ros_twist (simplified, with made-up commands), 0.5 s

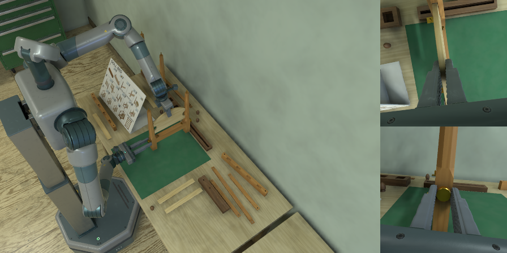R 427 -84 855, 100 -1 0, -1 -100 -6, 26. L 576 -84 1020, 20 0 -98, 0 -100 0, 9. Base. Camera 5 -1095 2448, 35 49 -80, 83 -56 2

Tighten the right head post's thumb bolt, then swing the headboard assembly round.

right_twist: {linear: {x: 0.000, y: 0.000, z: 0.001}, angular: {x: 1.86, y: -0.01, z: 0.00}}
right_gripper: {position: 0.000}
left_twist: {linear: {x: 0.000, y: 0.000, z: 0.000}, angular: {x: 0.00, y: 0.00, z: 0.00}}
left_gripper: {position: 0.000}
cmd_vel: {linear: {x: 0.000, y: 0.000}, angular: {z: 0.000}}
